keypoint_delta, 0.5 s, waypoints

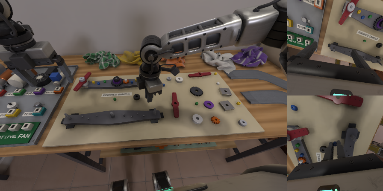R 22 357 295, 0 100 0, 33 0 -94, 12. L -316 253 284, 0 100 0, 99 0 17, 110. Base. Head -10 49. Camera 1268, 0 76 65, 100 0 0

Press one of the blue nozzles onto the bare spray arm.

R435499436510500489492500510 L500500500 B500500500 E500500
